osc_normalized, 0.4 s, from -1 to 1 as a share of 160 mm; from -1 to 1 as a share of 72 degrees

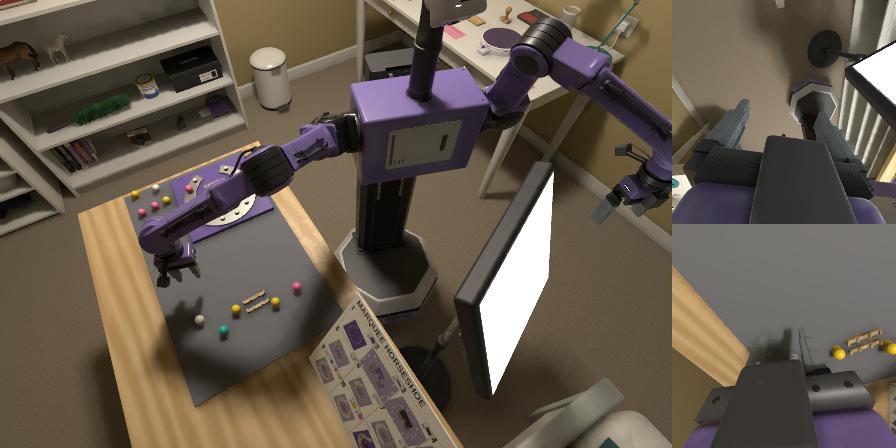R 269 -705 101, 0 0 -100, -5 100 0, 41. L 439 391 307, 0 0 -100, 0 -100 0, 94. Base. Camera 834 -356 1060, -56 8 -83, 19 98 -3

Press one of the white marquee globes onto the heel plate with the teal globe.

[0.479, 0.037, -0.108, 0.000, 0.000, 0.000, 0.12, 0.000, 0.000, 0.000, 0.000, 0.000, 0.000, -1.00, 0.000, 0.000, 0.000]
